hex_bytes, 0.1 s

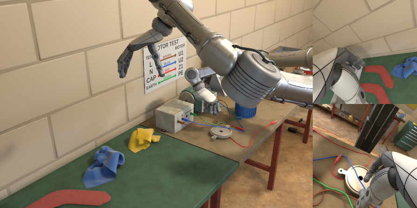R 274 738 1500, 10 99 8, 64 0 -77, 9, tips 17 33 122, 18 69 124, 7 47 80, -11 43 71. L -51 321 965, 0 100 0, 100 0 -7, 104, tips 9 10 133, 25 -112 135, 6 -113 135, -11 -113 131. Camera 833, -1 41 91, 100 2 0

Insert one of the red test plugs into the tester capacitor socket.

84F81980A7D37FE935EB1800800800800800800800800800800800800800800800800800800000800800800800800800800800800800800800
